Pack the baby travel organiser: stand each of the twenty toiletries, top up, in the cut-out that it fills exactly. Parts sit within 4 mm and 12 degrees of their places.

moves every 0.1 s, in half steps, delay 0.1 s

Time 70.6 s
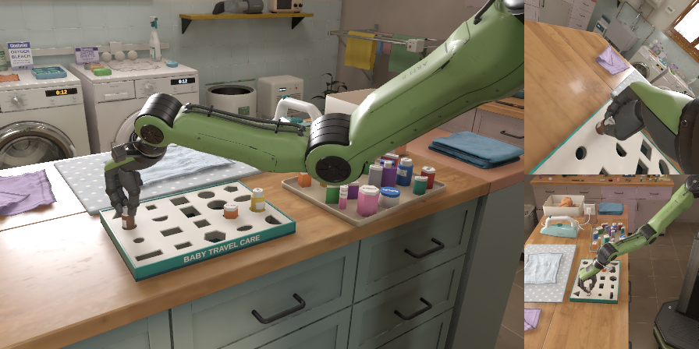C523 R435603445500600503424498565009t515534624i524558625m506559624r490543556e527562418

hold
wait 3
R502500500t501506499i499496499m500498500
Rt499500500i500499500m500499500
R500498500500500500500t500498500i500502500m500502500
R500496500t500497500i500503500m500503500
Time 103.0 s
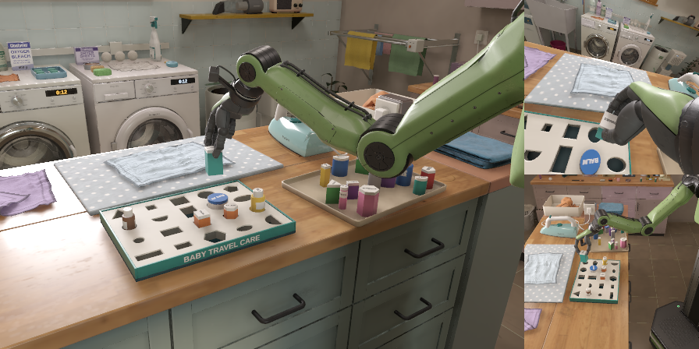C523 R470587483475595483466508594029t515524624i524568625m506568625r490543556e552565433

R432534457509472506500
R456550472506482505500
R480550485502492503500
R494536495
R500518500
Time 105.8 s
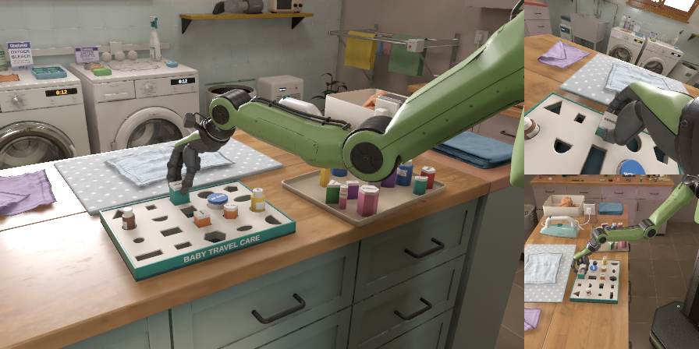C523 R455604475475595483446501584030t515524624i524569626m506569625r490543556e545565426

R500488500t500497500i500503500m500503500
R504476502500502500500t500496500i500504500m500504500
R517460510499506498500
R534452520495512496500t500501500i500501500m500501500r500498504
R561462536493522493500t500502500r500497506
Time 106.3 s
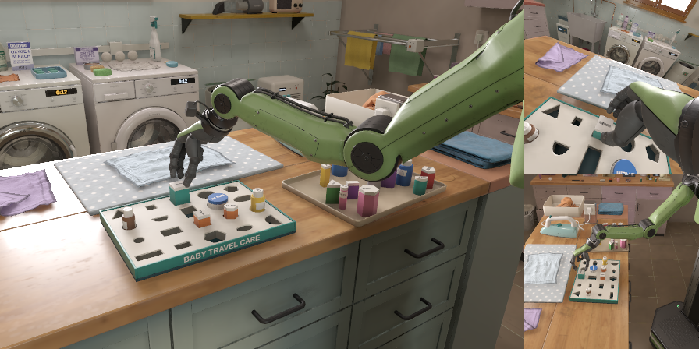C523 R457598476475595483449502586039t515519624i524573626m506573625r490543556e546565427

R585478548492532491500r500497507
R597492552490536490500r500499506
R601496551493538490500r500500504
R604498547493538490500r500501503
R604500545496538491500
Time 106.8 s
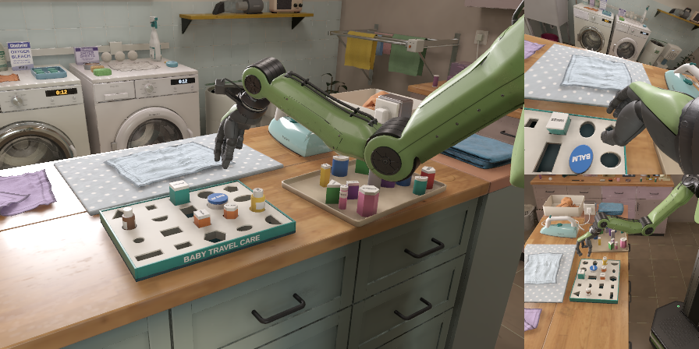C523 R480594488477596483477512597036t515521624i524573626m506573625r490540565e556568435

R605500542498538490500
R605500539500538490500
R606500536500538490500
R604500535503538491500
R605498532505536489500
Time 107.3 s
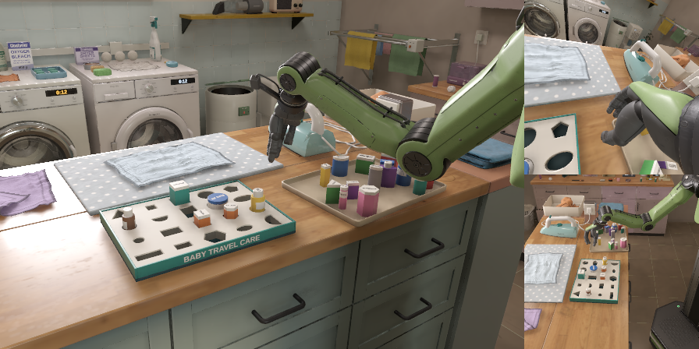C523 R508594499480597490513513598036t515521624i524573626m506573625r490540566e573570442

R605500529508536490500
R603500526509538492500
R604500523512538492500
R602498521512536492500
R602500517514536493500
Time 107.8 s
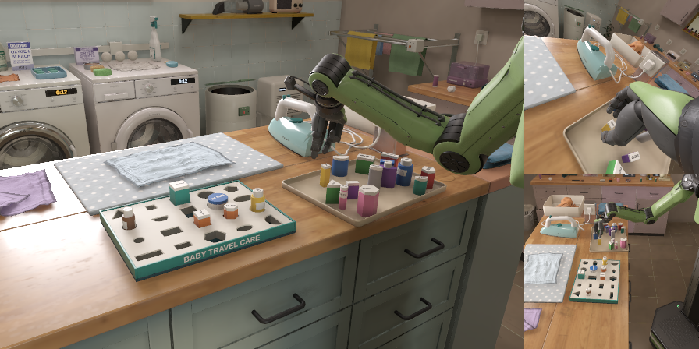C523 R535594506486599503546504589036t515521624i524573626m506573625r490540566e591569448

R600500514517534493500
R596500512517534493500
R588498507518530495500
R577500505517526496500
R556500503513520498500
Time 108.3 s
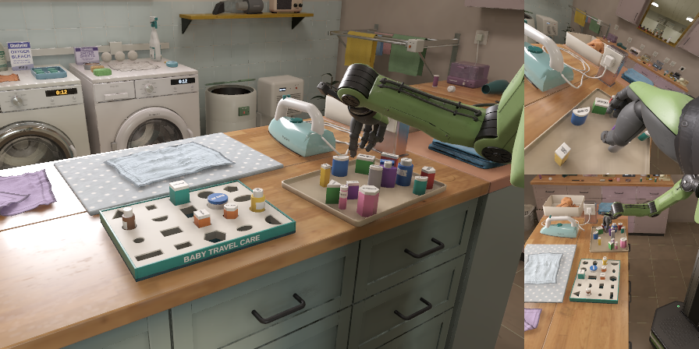C523 R560594510494597522570489571036t515521624i524573626m506573625r490540566e610565451

R537500501509514499500
R517500500
R506500501
hold
hold
R500498500500500500500 B500500499
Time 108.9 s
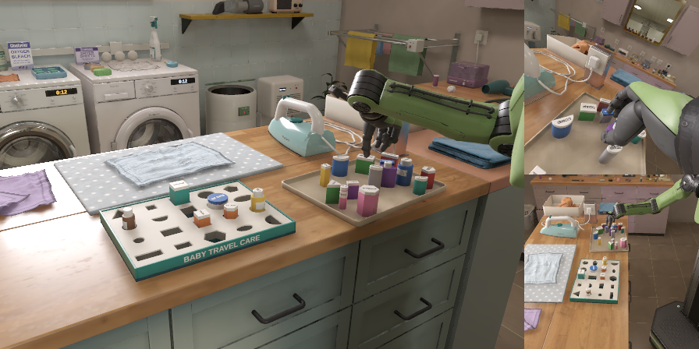C523 R567594511497596527575484564036t515521624i524573626m506573625r490540566e617563452

B496500489
B490500472
R503500498 B485501454
R508500497 B483501447
R506500498 B484501453
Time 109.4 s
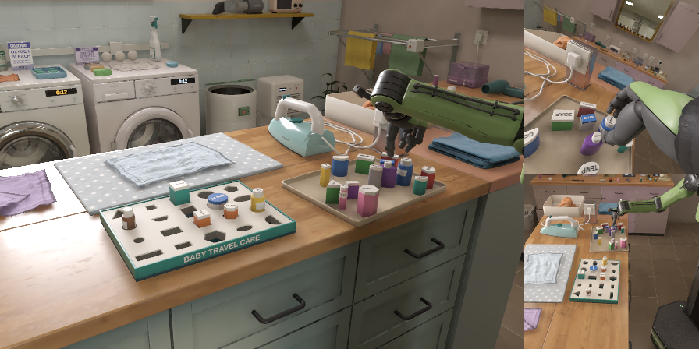C523 R591594510500596528582484555036t515521624i524573626m506573625r490540566e633562445

B489500469
hold
R493500501
hold
hold
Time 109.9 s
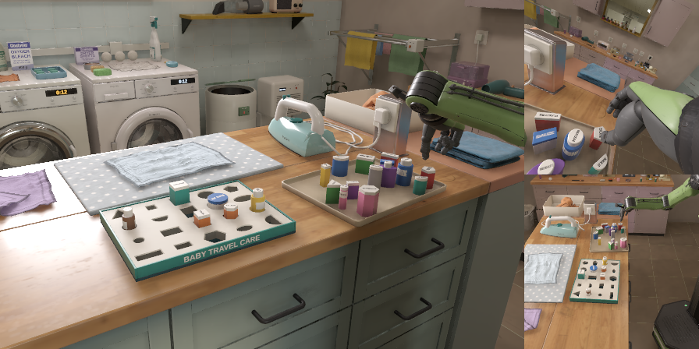C523 R602594508502596528585484550036t515521624i524573626m506573625r490540566e641563441

hold
R501498499
hold
hold
hold
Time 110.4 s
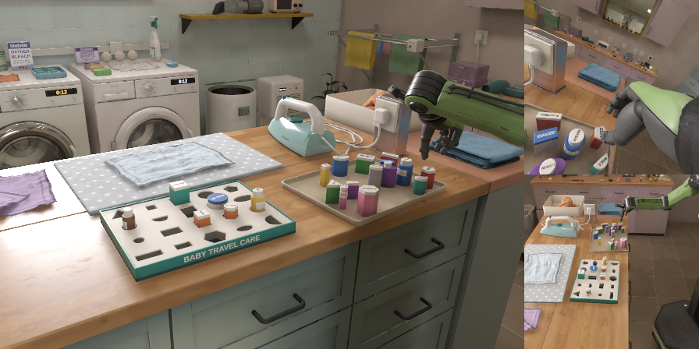C523 R602594508502596528585484550036t515521624i524573626m506573625r490540566e641563442

hold
R500514500499500501500
R500532503499502504500
R500548503497500506500
R499554504497498506500
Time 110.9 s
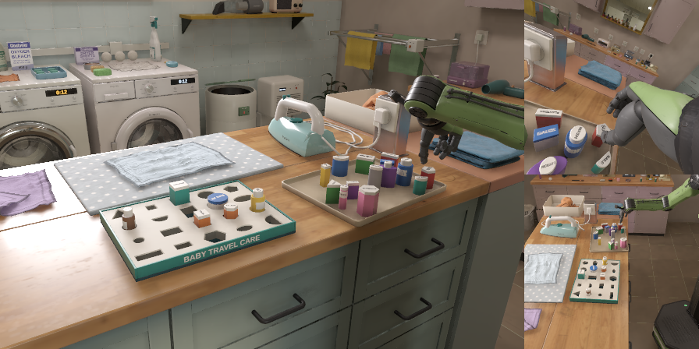C523 R602598509500596527586486550036t515521624i524573625m506573625r490540566e641563441

R499544501497498506500
R499528501t500504500i500495500m500496500
R499514501499500501500t500505500m500495500
R500506500t500505500i500494500m500495500
R499502499t500504500i500494500m500495500
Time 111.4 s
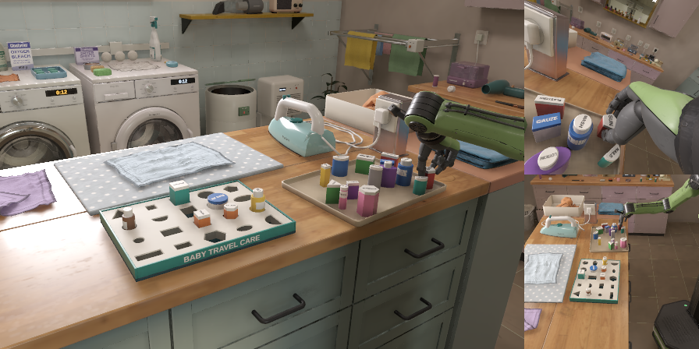C523 R602607509497597525586490551028t515525624i524568626m506569625r490540566e640566438

R499502499t500504500i500494500m500495500
Rt500499500i500499500m500495500
Rt500503499i499498499m500499499
Rt500508498i499496499m500498499r500500499
Rt501512497i499494498m500497498r500500497
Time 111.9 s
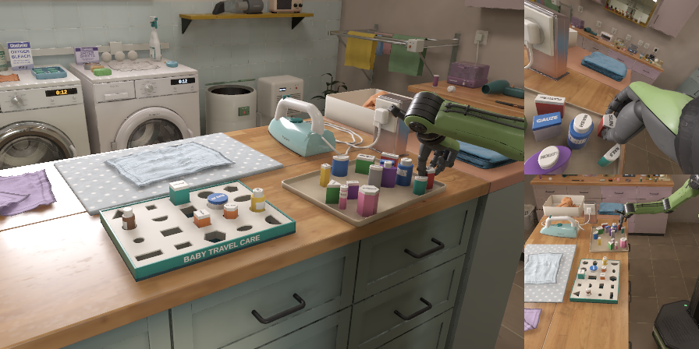C523 R602607509497597525586490551024t515526624i524565626m506565625r490540566e640566438

R500498500t500509498i499495499m500497499
R500486500501500499500r500500497
R500470500503500497500r500500497
R497444500503502494500
R494424500503502492500r500500497
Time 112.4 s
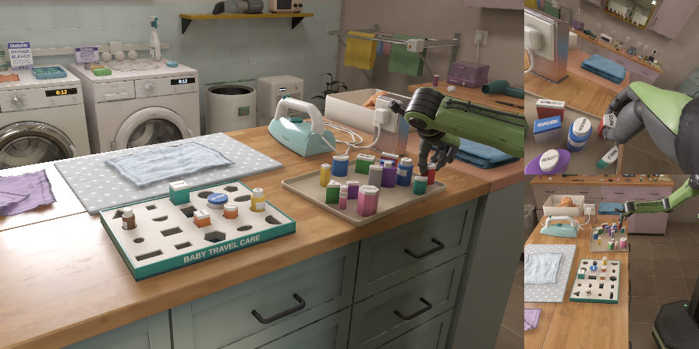C523 R602603509498597526585488551023t515527624i524565626m506565625r490541561e640566439

R476420504500492494500
R453432507494480497500r500501497
R433458509483474500500
R421482510476472501500
R414496509476470504500t501507499r500501499
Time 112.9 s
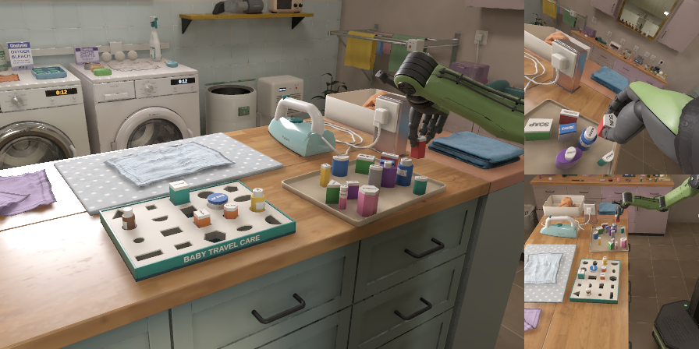C523 R591587510498598518577490562023t515527624i524565626m506565625r490541558e633563445

R412500508480470505500
R411500503484468507500t501509498r500501499
R408500500487466507500t501510497i499494498m500496498
R405500498489464508500r500501499
R402500495491464508500
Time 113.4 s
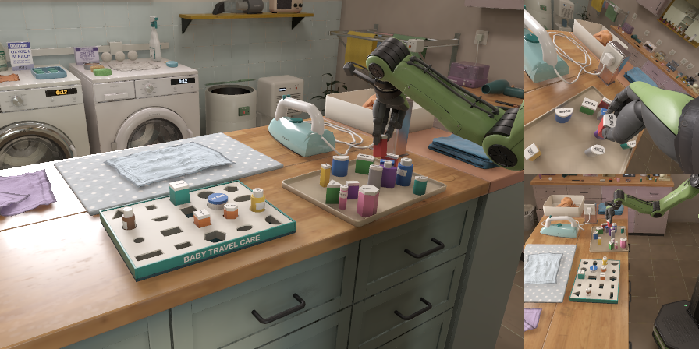C523 R565587511489599499553507585022t515527624i524565625m506565625r490543556e610566446

R402500492494462508500
R401500490494462508500
R401500488497462508500t502511498m500496499
R400500486497462508500
R400500483500464508500
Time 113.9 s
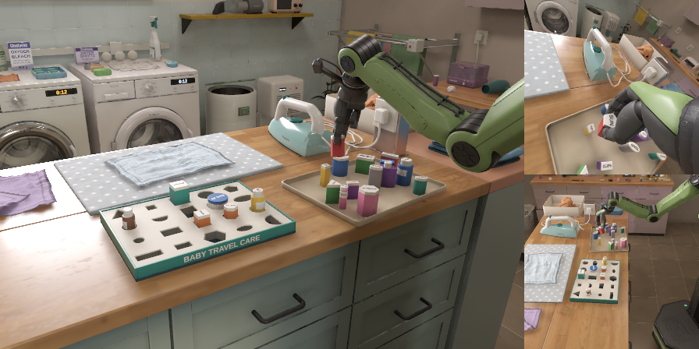C523 R541587508485598490524513596022t515527624i524565625m506565625r490543556e596566444

R398498482503464509500
R400500478503462509500
R400500475504462507500
R398500473506464509500
R400498472508464509500
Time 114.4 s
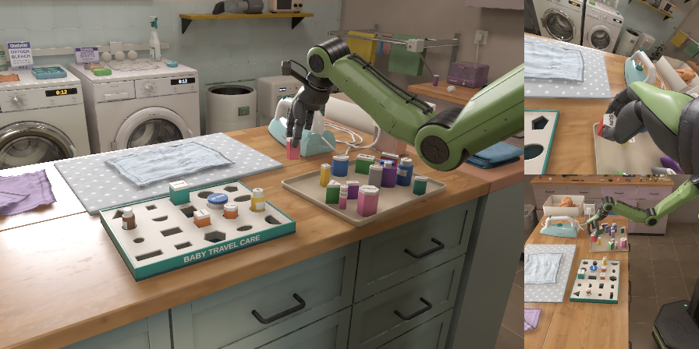C523 R515587503483598486489512599022t516528624i524565625m506565625r490543556e580564440

R401500468510464507500
R403502466511464509500
R404510462513464507500
R410520462513466507500t500511497
R432544471510476507500
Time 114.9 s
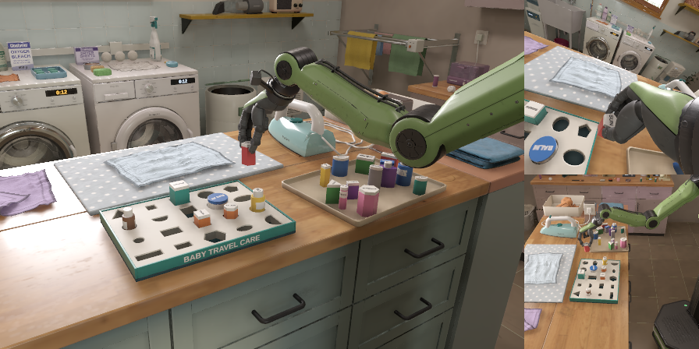C523 R489589494481598490457501590022t516528624i524565625m506565625r490543556e566561433

R461562483507486504500
R486558491
R497538497
R501520499
R500508500
